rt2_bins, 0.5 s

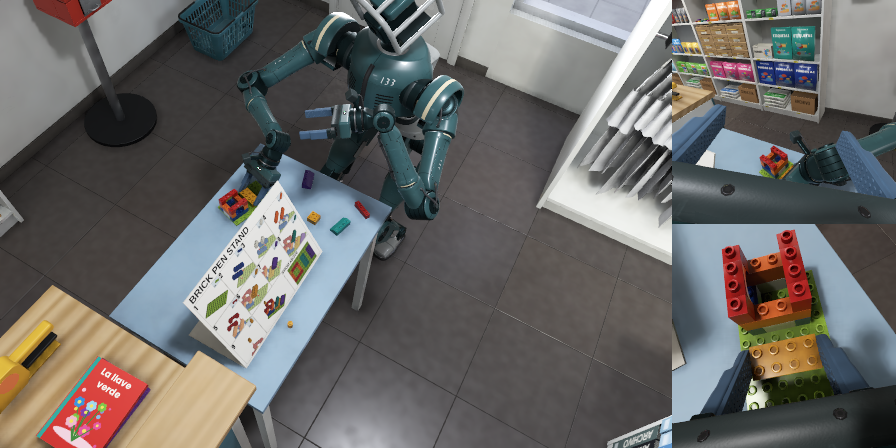R 568 -100 28, 62 -4 -79, -6 -100 0, 62. L 444 32 363, 63 -75 -20, -77 -56 -31, 110. Base. Camera 1188 724 1447, -43 -33 -84, -66 75 5

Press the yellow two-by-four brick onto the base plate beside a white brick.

0 125 128 138 127 124 128 130 128 128 128 128 128 128 0 128 128 128
